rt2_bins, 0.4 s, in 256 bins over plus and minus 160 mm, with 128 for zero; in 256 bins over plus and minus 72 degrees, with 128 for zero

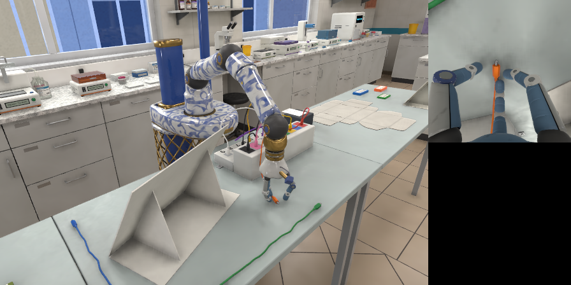R 634 -148 20, 0 0 -100, -79 -61 0, 32, tips 0 -42 146, 13 8 147, -12 8 147. Base. Camera 1106 -790 593, -70 58 -42, 66 75 -4

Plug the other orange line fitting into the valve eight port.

0 128 128 140 128 128 128 196 128 128 128 128 128 128 128 128 128 128 128 128
